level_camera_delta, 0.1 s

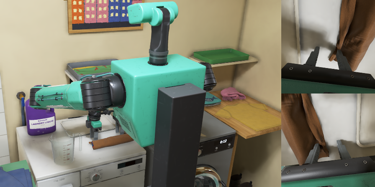R -78 970 1755, -2 100 -2, -48 1 87, 48. L -221 968 1677, -4 100 -1, 47 1 -88, 48. Base. Camera 991, 2 38 93, 100 -5 0

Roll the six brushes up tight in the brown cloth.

R500501500501500501500 L500501500501500501500
